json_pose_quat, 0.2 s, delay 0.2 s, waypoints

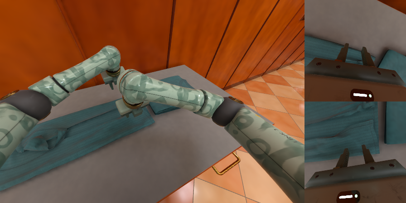R 504 88 864, 31 20 -93, 52 -85 -1, 40. L 702 210 864, 33 20 -92, 53 -85 0, 40. Base. Head 0 45. Camera 220 -1 1219, 71 0 -71, 0 -100 0
{"right": {"position": [0.504, 0.088, 0.864], "rotation": [0.056, -0.945, -0.265, -0.182], "gripper": 0.040}, "left": {"position": [0.702, 0.210, 0.864], "rotation": [0.053, -0.943, -0.269, -0.189], "gripper": 0.040}, "base": [0.000, 0.000, 0.000], "head": [0.002, 0.787]}

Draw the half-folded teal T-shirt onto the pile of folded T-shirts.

{"right": {"position": [0.503, 0.090, 0.864], "rotation": [0.055, -0.945, -0.266, -0.182]}, "left": {"position": [0.702, 0.211, 0.863], "rotation": [0.051, -0.943, -0.270, -0.190]}, "base": [-0.002, -0.008, -0.066]}
